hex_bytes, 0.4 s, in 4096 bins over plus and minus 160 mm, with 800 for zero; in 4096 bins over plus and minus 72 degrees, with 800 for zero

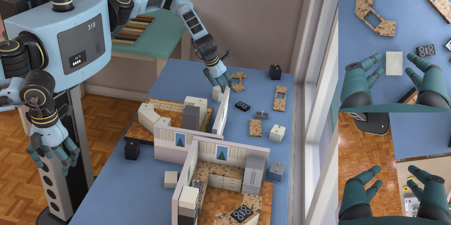R -288 666 704, 0 100 0, 92 0 -40, 56, tips 19 -36 131, 19 36 131, -19 36 131, -19 -36 131. L 211 822 1329, 36 91 22, 51 1 -86, 50, tips 19 33 131, 19 -33 131, -19 -33 131, -19 33 131. Base. Camera 894, 0 59 81, 100 0 0

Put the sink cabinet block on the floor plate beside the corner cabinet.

8008008008008008007F680080080080080080080080080080080080079D7FA8E98008008008AE800800800800800800800800800800800800800800800
